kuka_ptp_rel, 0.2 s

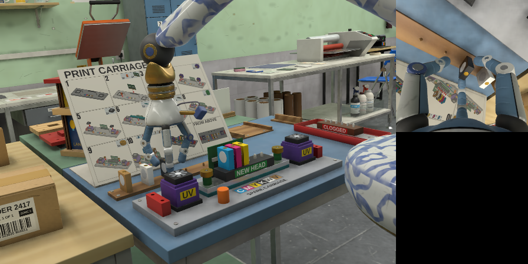R joints -26 52 7 75 -7 54 -56, 553 281 28, 0 -1 -100, -1 100 -1, 52, tips 0 -34 147, 30 17 147, -30 17 147. Torso joints 517. Base. Camera -181 703 304, 80 -55 -24, -59 -81 -8

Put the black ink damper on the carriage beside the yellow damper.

PTP_REL {A1 -0.01, A2 0.10, A3 -0.01, A4 0.05, A5 -0.01, A6 -0.15, A7 0.02}
